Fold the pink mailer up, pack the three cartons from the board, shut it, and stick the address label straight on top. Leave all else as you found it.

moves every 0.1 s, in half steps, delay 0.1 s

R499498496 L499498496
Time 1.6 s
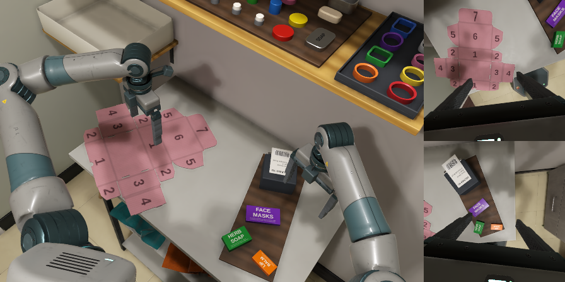C551 R579724381500600500560500420128e586672297 L461719436500600500560500420128e379669425

B499503501
B498510504
L498498498 B496520509
B494531514
B492540518
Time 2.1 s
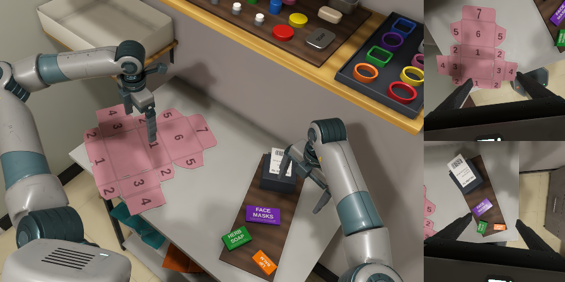C551 R574724386499600500562500421128e583672302 L455719439500600500562500421128e374669427

L494500503 B490548521
B488554523
B487558525
B487561527
B486562528
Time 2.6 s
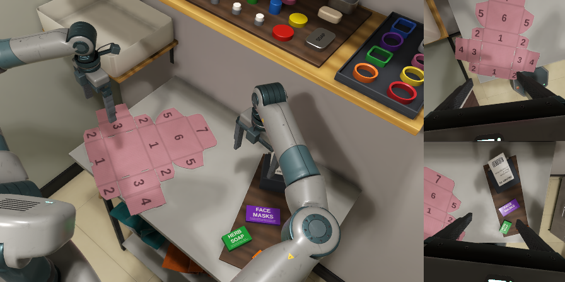C551 R541724415500600500568500427128e560671329 L418719458500600500568500427128e342669437

B486562528
B487560527
B488556525
B489550523
B491544520
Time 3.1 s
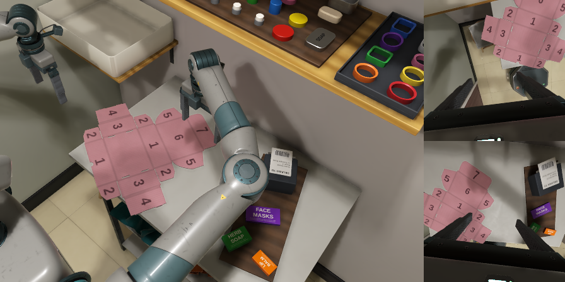C551 R501724444500600499575500434128e528672360 L375719475500600500575500434128e300669446

B493536516
B495526511
B497515507
B499506503
hold
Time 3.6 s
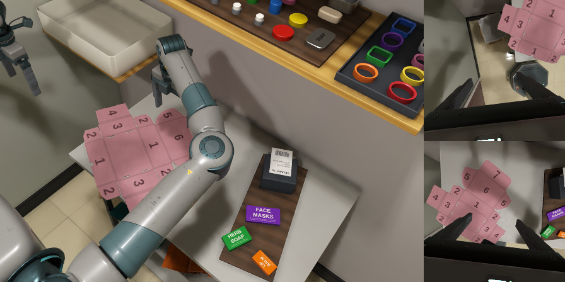C551 R482724456500600499578499437128e511672376 L354719481500600500578499437128e278669450

R502498496
hold
hold
hold
hold
